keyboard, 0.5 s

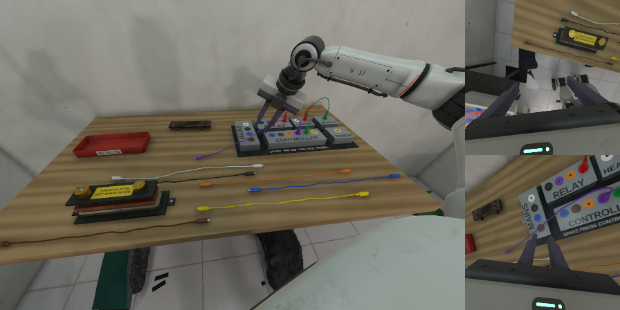R 107 315 512, -25 92 30, 88 35 -33, 30. L -449 153 59, 0 100 0, 88 0 48, 128. Base. Head -29 42. Camera 440, 0 66 75, 100 0 0

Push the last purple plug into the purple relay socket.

R> a69 f1 s10 k17 e9 j7
